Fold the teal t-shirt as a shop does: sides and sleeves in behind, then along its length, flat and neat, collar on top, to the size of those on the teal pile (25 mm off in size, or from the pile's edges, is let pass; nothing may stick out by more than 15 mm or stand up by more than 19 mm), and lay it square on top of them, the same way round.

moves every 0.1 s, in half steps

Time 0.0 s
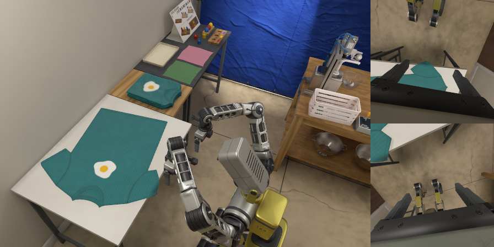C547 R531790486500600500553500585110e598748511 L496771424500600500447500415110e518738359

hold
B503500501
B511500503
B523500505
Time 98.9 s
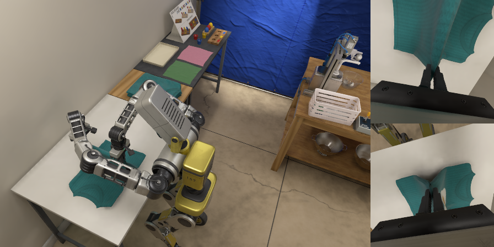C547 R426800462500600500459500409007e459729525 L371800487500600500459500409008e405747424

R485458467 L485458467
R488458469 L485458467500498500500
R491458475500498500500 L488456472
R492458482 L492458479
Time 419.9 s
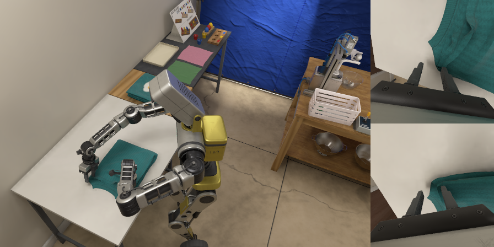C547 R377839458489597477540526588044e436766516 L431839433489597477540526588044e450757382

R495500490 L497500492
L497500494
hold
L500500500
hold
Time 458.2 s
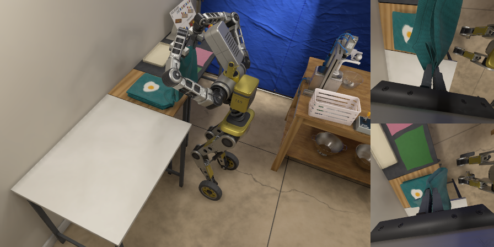C547 R522749661489598515585518450005e585714693 L494749613487598512585518450005e488722541

hold
hold
hold
hold
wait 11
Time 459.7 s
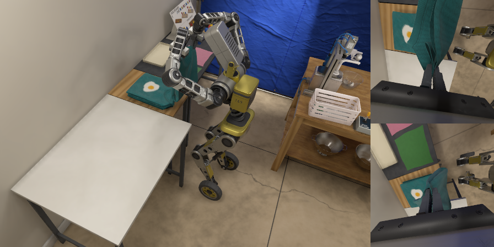C547 R522749661489598515585518450005e585714693 L494749613487598512585518450005e488722541

R490500505503500503500 L490500505501500501500
R479500508503498506500 L479500508503500506500
R471500511503498506500 L472502509504498507500
R468500511504498507500 L472502509504498507500
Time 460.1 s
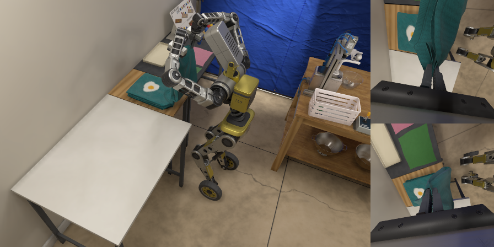C547 R517749663485597517585521451005e583714693 L489749615483598514585522451005e488722541

R468500511506498508500 L471500511504500507500
R466500512505498510500 L466500512506500508500
R462500514505500510500 L462500514505498510500
R458500515506500511500 L461500513505498510500
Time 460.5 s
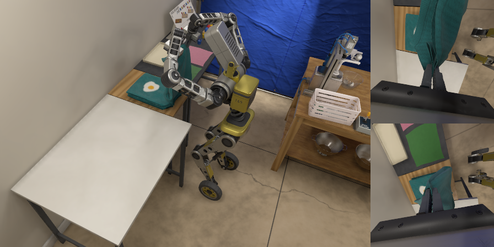C547 R509749665479596520583529453005e580715692 L482749618477596517583528452005e487723541

R457500517506498511500 L459500514506498511500
R457500517506498511500 L458500515506498511500
R454500517507498512500 L455500518506498511500
R451500517507498512500e484500491 L454500517507500512500
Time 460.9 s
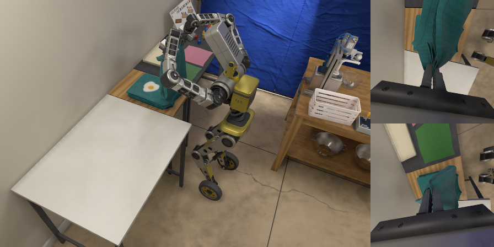C547 R500750669471592524581537455005e577716691 L473750621469593521581537455005e486725542

R450500519507498512500e484500491 L451500517507500512500
R448498520507498512500e483502492 L451500517507498512500
R447500522507498512500 L450500519507498512500
R445500520508498515500 L447500519509498514500
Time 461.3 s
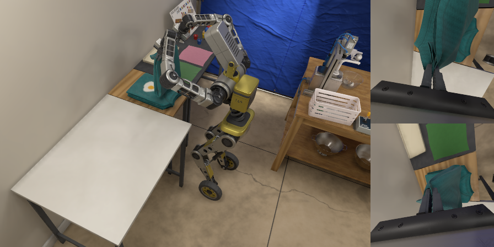C547 R489750673463588529578546458005e573716689 L462750625461588525578546458005e485726543

R444500519508498515500 L445500520509498514500
R444500522509498514500 L445500520508498515500
R443500523509498514500 L447500522508498515500e499502507
R443500520508496515500 L445500520508498515500
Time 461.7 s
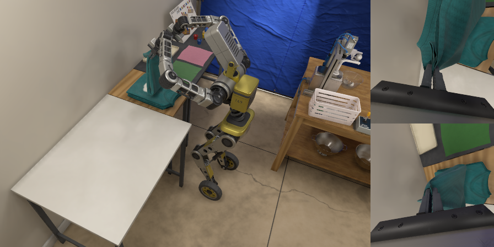C547 R476750678454582533574556463005e568719688 L450750629452582530573557462005e484728545

R443500520508496515500 L447498519509498514500
R444500522508498515500 L445500520507498512500
R443500523508498515500 L445500520508498515500
R444500522508498515500 L445502520508500515500
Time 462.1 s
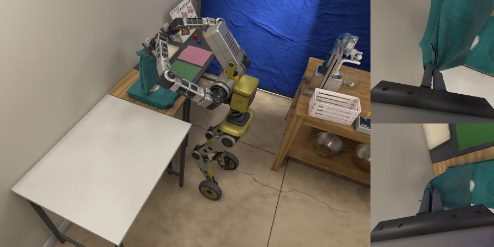C547 R464750682445575536568565467005e562722686 L439750634443575533567566466005e483730547

R443500520508498515500 L447500519508500515500
R444498519509498514500 L447500519507498512500
R445498520509498514500 L450500519507498512500
R448500520506498514500 L450500519506498514500
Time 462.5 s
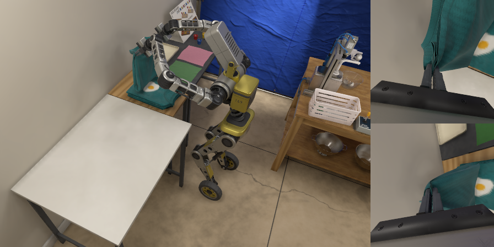C547 R452750687438568539562573472005e556725683 L427750638436568536561573470005e481732550

R450500519506498514500 L451500517506498514500
R450500519506498514500 L454500517507498512500
R452500519507498512500 L455500516507498512500
R454500517507498512500 L455500516506498511500
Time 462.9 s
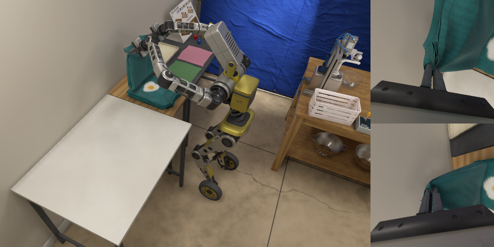C547 R442750691431560541555580476005e551730680 L417750641430560538555580475005e480735554

R458500515506498511500 L458500515506500511500
R459498514506498511500 L462500514506500511500
R462498514506500511500 L464498512505498510500
R464500512505500510500 L466500512505498510500
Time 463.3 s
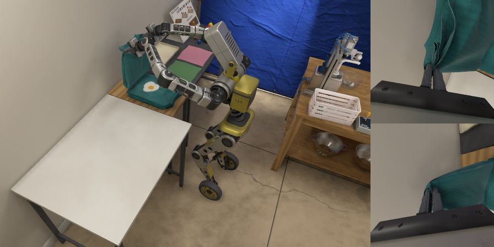C547 R434750694427553543550584479005e545734675 L409750644426554540549584478005e480737558

R465500514505498510500 L468498511505500510500
R468498511505498510500 L471500511505500510500
R471496511503500508500 L473500511503498508500
R475498509503500506500 L478500509503498506500
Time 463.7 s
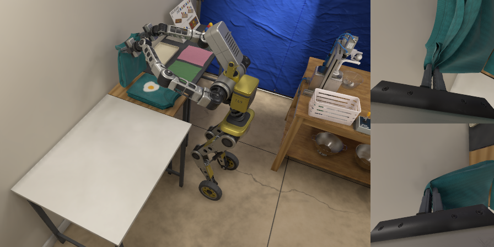C547 R427750696424548543545587482005e540740669 L403751647422548541544588480005e480740562

R485500505 L486498506
R496500502502500504500
hold
hold
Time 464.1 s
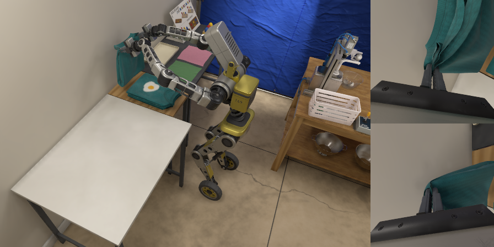C547 R426750697423546544543588483005e538742667 L402750647422547541543588481005e480740564

R499498499 L500500497501500501500
L500500497
hold
hold
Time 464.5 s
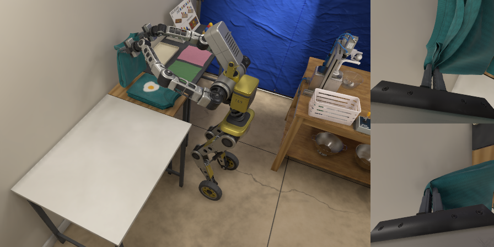C547 R426750697423547544543588482005e538742666 L402750647422547541543588481005e480740563

hold
hold
R500498500
hold
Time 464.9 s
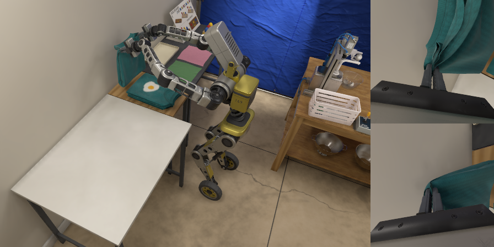C547 R426750697423547544544588482005e538742666 L402751647422547541543588481005e480740563

hold
hold
hold
hold
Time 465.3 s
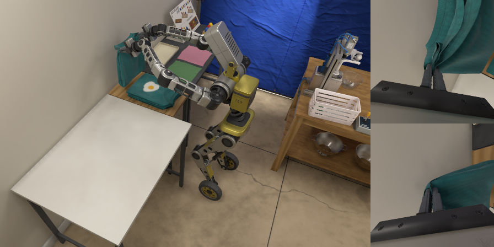C547 R426750697423547544544588482005e538742666 L402751647422547541543588481005e480740563

hold
hold
hold
hold
hold
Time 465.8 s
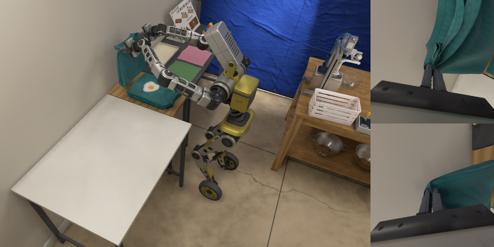C547 R426750697423547544544588483005e538742666 L402751647422547541543588481005e480740563

hold
hold
hold
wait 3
R504506498 L504506498
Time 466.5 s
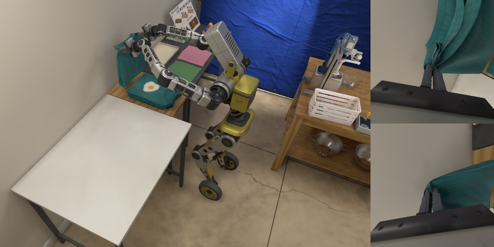C547 R426750696423547544544588482005e538742666 L402751647422547541543588481005e480740563

R507514496 L508514497
R511518497 L510520495
R513520495 L513522495
R514524494 L512524493
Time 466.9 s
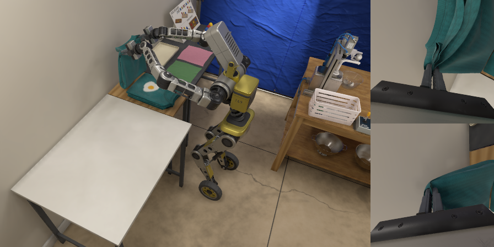C547 R428755696423546544543588483005e541739673 L404755646422547541543588481005e479741560

R515526492 L515524492
R518526492 L518526492e498498479
R521526492e518484522 L520526491
R522526491 L522526491
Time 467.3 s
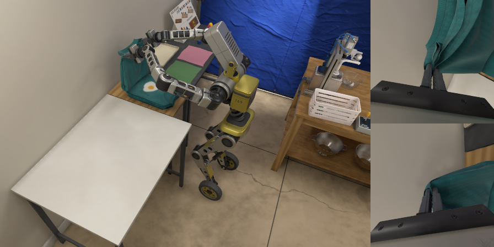C547 R432760694423546544543588483005e546737679 L408760644422547541543588482005e478741555

R524528487 L524530487
R526530486 L526530486
R528530488 L526530486
R528528488 L529530486
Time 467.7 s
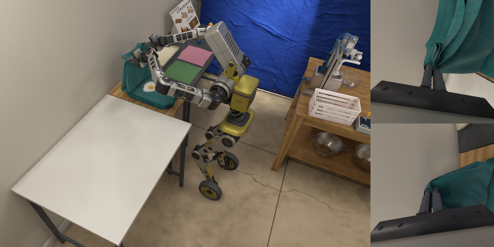C547 R438767691423546544543588483005e550735683 L414767641422547541543588481005e477743550

R528528485 L529530486
R531530485 L529530483499500499500
R531530485500500497500 L531530485
R531530485 L531528485
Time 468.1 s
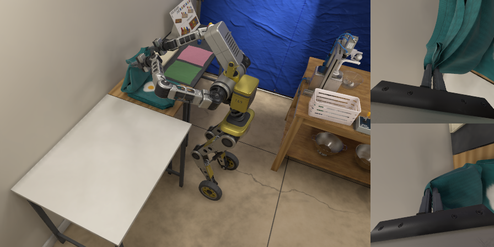C547 R444773688423547543544588483005e553734687 L420773638422547541543588481005e477745545

R532528486 L532528486
R532528486 L532528483499500499500
R531528485499500499500 L532528483
R531528485 L531528485
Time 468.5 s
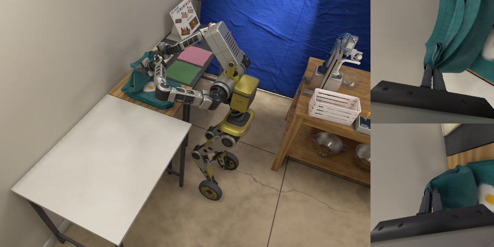C547 R451779685424548543545588482005e556733690 L427779635422548541544588480005e476747541

R529526483e509494505 L529528486500500497500
R529526486 L528526488
R526526486 L526526486
R525526488500500497500 L525526488
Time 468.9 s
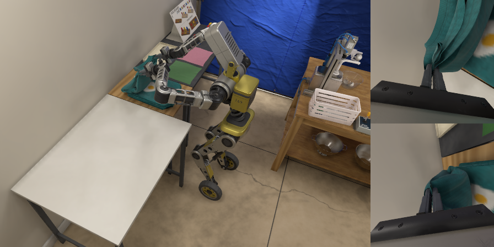C547 R457785682424548543545587482005e558733691 L433785632423549541545587480005e476749538

R524524489 L522524488499500499500e501502493
R524522489 L524522489e501500493
R522522491 L522520491
R520520491 L520520491
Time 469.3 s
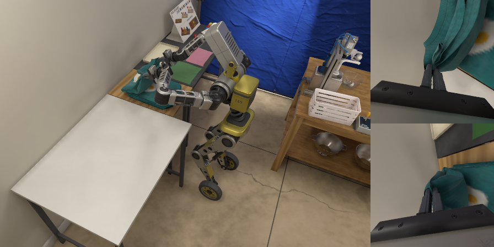C547 R462789679424549543546587482005e559734693 L438790630423549541545587480005e476750537

R517518491499500499500 L517518491
R515516492 L517516491
R512514493 L512514493499500499500
R508508497 L508508497
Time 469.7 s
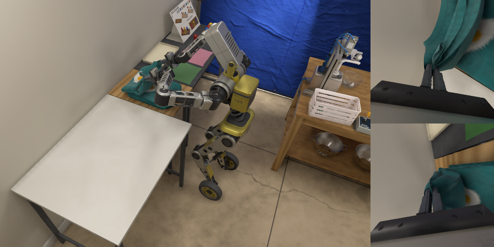C547 R465793678424550543547587481005e559735694 L441793628423550540546587479005e476751535

hold
hold
L500500500
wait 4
R506506497 L506506497
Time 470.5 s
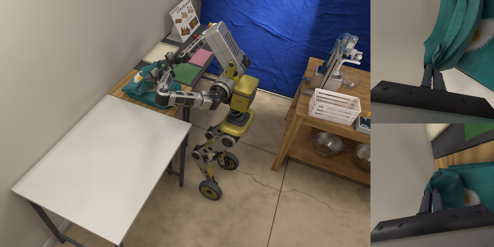C547 R465793678424550543547587481005e559735694 L441793628423550540546586479005e476751536

R511512494 L511512494
R515516492 L515516492
R517518491 L517516491
R520520491 L520520491
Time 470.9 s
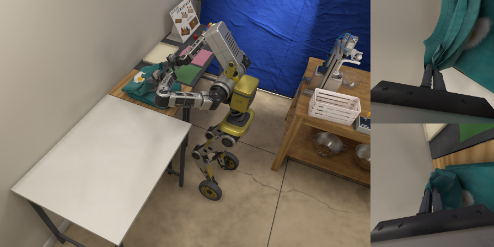C547 R468796676424550543546587481005e559736694 L444796626423550540546586479005e476753535

R521522489499502499500 L521522489
R521526489e496502499 L521526489499500499500
R522526488501500499500 L522526488
R524528489 L525528488500500497500
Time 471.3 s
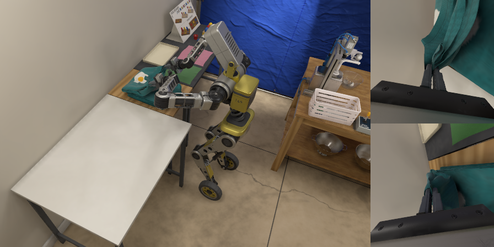C547 R473801674425551543547586481005e558737694 L449802624424551540546586479005e476755534

R525530488499500499500 L525530488
R525530488499500499500 L524530489
R524528489 L524530489e499508504
R524530489 L524530489499500499500
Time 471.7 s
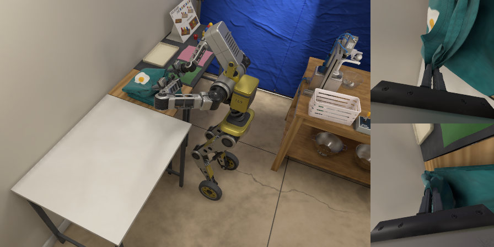C547 R478808671426551543548586481005e557740695 L454808622424552540547586479005e475758534

R521530489499500499500 L521528489
R521528489 L521528489
R520526491 L520526491
R518524492 L518524492499500499500
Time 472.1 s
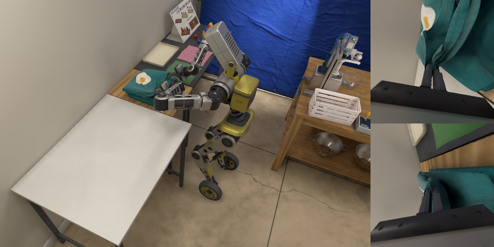C547 R483814669426552542548585480005e556744696 L459814620425552540548585479005e475761534

R515520492 L515522492
R512518493500500497500 L512518493
R511516494 L511516494
R506510497
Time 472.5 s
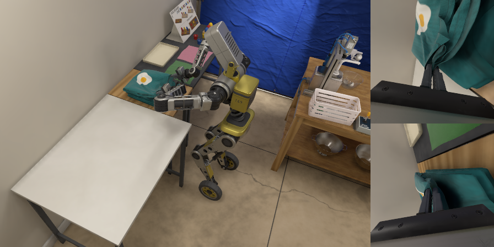C547 R485817668427553542550585480005e555746696 L461818618425553540548585478005e475763535

L503504500
R500500500 L500500500
hold
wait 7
R504502498e497494494 L504502498
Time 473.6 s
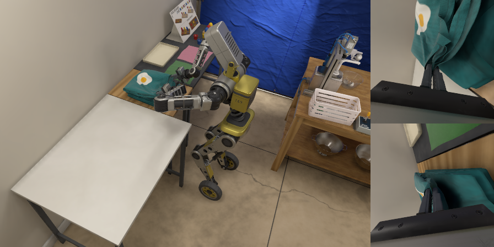C547 R485818668427553542550585480005e555746696 L461818618425553540548585478005e475764535

R510506495e497500497 L510506495
R512508493e497506500 L512508493
R512510493e496506499 L514510494e499494507
R512512493 L515514495e496476519
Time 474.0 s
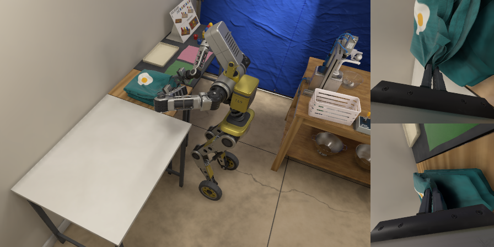C547 R487819667426553542549585480005e554747695 L463819617425553539548585478005e475764535

R514514494 L513514495e498464528
R511516497 L511516497e498454537
R508518497 L510518495e500450541
R507518496 L507518496e503454544
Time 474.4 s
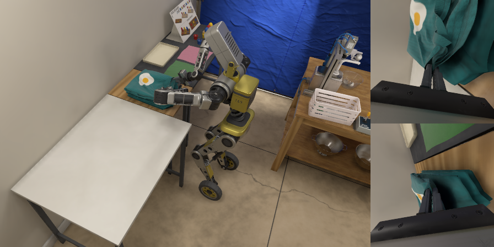C547 R490822666426553542549585480005e553749695 L466823616425553540548585478005e474755543

R507518496 L506518497e506456549
R504518498 L504518498e507464548
R503518500 L503516497e510466548
R501516499 L501514499e510472542
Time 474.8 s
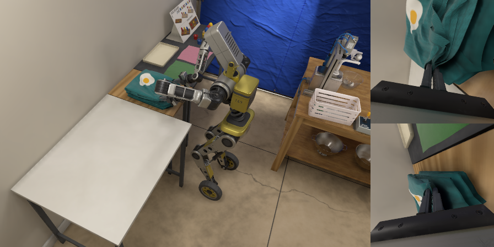C547 R491826665427553542549585480005e552752694 L467827616425553540548585478005e476747553

R501512499 L501512499e508480535
Le506490522
hold
hold
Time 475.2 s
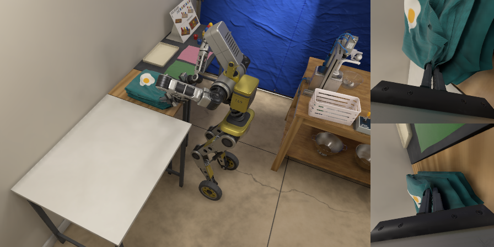C547 R491828665426553542549585480005e551753694 L467828615425553540548585478005e477744558

hold
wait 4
R500500500500500500510 L500500500500500500507
R499498501500500500508 L499498501e497504492
R497496500500500500509 L496496502500500500512e495506485
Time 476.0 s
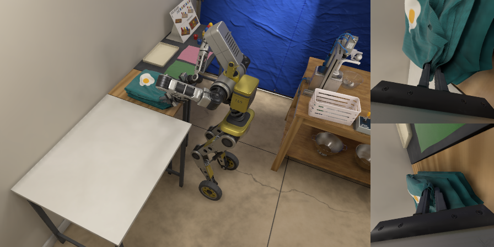C547 R491828665426553542549585480013e551753694 L467828616425553540548585478012e477745558

R496494502 L496494502e495506482
R496494502 L496494502e495508482
hold
hold
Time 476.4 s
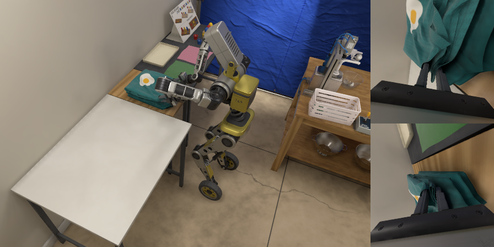C547 R490827666426553542549585480019e552752694 L466827616425553539548585478019e476746554

R506498497 L504500498
R511496494 L510498495
R515496492 L515496492
R518496492 L520496491
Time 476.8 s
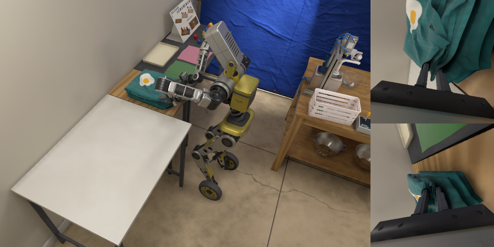C547 R492826665426553542549585480019e552752694 L468826615425553540548585478019e476746554

R520494491 L521494489e497508492
R521490489 L522492491e495510487
R524488489 L522488491e495512485
R524486489 L524486489e497508489
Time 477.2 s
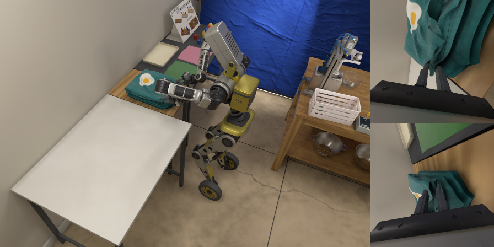C547 R497824662426553542549585480019e552751694 L473825613425553540548585478019e476748552

R522484491 L521484489
R520484491 L520482491
R517480494 L517478494
R513478495 L513478495
